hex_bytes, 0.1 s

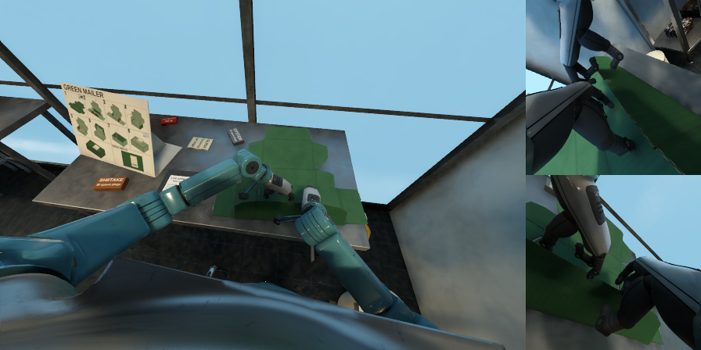R 146 553 278, 5 99 16, 32 -17 93, 31, tips 18 14 108, 16 77 108, 6 44 74. L 60 579 331, 2 99 15, -99 0 15, 50, tips 17 -2 124, 16 -90 125, 6 -44 74. Base. Head 11 53. Camera 596, 0 80 60, 100 0 0

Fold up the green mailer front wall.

8057627A57D9828737B227F480E7F9800800800800800800800800800800800800A32800800800800800800800800800800800800800800
